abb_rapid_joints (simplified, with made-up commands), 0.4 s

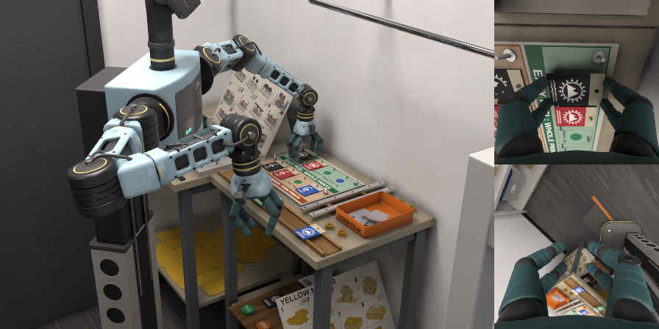R joints 92 88 -81 137 90 -90 -131, 364 -298 288, 17 0 -98, -98 0 -17, 30, tips 19 -23 131, 19 23 131, -19 23 131, -19 -23 131. L joints 48 85 -89 63 -72 52 17, 312 647 23, 0 0 -100, 71 71 0, 75, tips 19 44 131, 19 -47 131, -19 -46 131, -19 45 131. Torso joints 833. Base. Camera 636 -1456 1018, -22 87 -44, 97 24 -2
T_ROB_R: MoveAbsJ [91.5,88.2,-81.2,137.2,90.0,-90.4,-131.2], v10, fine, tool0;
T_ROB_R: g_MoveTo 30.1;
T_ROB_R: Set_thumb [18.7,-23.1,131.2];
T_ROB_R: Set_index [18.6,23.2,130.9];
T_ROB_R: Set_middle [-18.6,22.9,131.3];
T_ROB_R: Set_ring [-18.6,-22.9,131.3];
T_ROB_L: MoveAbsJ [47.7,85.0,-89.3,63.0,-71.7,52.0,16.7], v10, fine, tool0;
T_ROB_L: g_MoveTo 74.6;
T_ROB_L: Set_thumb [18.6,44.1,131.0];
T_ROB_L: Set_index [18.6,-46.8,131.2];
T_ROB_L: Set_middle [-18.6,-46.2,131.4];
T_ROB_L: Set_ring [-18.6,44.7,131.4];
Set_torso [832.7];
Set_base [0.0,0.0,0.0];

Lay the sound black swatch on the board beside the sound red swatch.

T_ROB_R: MoveAbsJ [91.5,88.2,-81.2,137.1,90.1,-90.4,-131.3], v10, fine, tool0;
T_ROB_R: g_MoveTo 30.4;
T_ROB_R: Set_thumb [18.7,-23.0,131.1];
T_ROB_R: Set_index [18.6,23.9,131.5];
T_ROB_R: Set_middle [-18.6,22.9,131.2];
T_ROB_R: Set_ring [-18.6,-23.5,130.6];
T_ROB_L: MoveAbsJ [47.6,84.5,-89.3,62.4,-71.5,52.0,16.8], v10, fine, tool0;
T_ROB_L: g_MoveTo 59.7;
T_ROB_L: Set_thumb [18.6,32.4,130.9];
T_ROB_L: Set_index [18.6,-28.6,131.1];
T_ROB_L: Set_middle [-18.6,-28.2,131.2];
T_ROB_L: Set_ring [-18.6,27.7,131.0];
Set_base [0.2,0.2,0.0];
